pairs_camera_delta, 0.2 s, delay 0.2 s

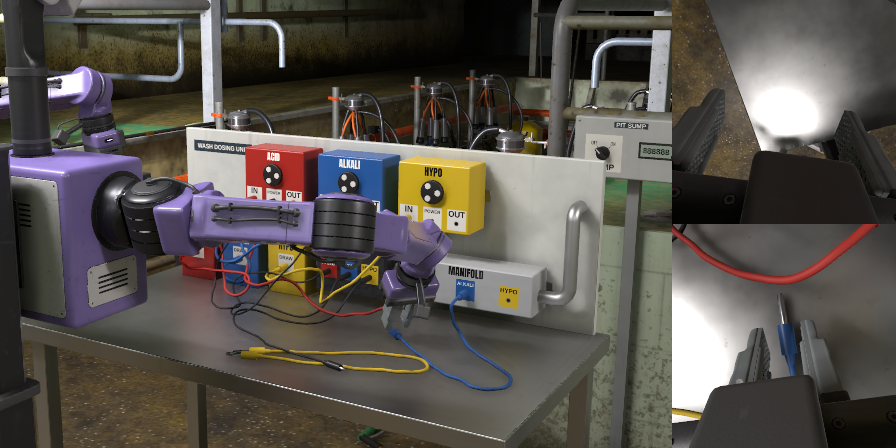R 115 181 1812, -19 69 70, 94 -7 33, 28. L -466 -75 1981, 14 94 30, 55 18 -82, 94. Base. Camera 610, 0 -98 -22

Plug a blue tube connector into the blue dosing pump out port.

R: position x=+0 y=+17 z=+3 | base forward=+0 left=+0 turn_left=+0.0
